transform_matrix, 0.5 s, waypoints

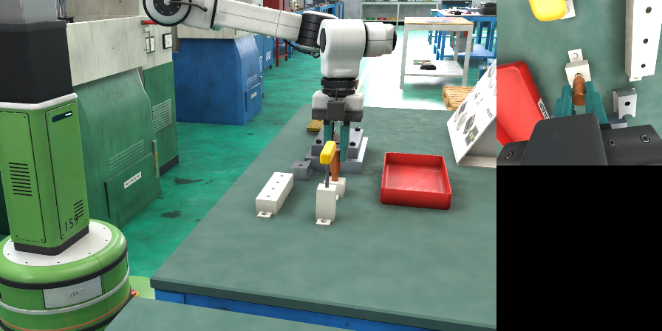R 777 -200 84, 0 0 -100, -100 -2 0, 19. Base. Camera 911 -1238 398, -28 91 -31, 96 29 -1
matrix: 0.024 -1.000 0.001 0.777 -1.000 -0.024 0.000 -0.200 0.000 -0.001 -1.000 0.084; gripper: 0.019
base: 0.000 0.000 0.000

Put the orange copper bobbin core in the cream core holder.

matrix: 0.024 -1.000 0.001 0.777 -1.000 -0.024 0.001 -0.200 -0.001 -0.001 -1.000 0.067; gripper: 0.000
